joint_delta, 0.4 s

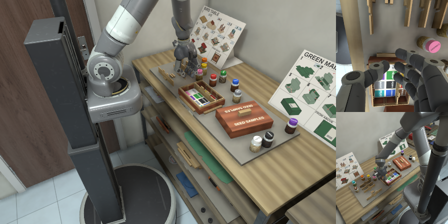R joints 12 33 50 126 -60 41 50, 452 229 969, 10 3 -99, 97 22 11, 9, tips 0 -17 176, 30 15 178, 0 15 178, -30 15 178. Torso joints 835. Base. Camera 81 -791 1633, 19 73 -65, 96 -27 -3

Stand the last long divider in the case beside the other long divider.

R365514498479483527622501t500500500i500500500m500500500r500500500 T501 B500500500
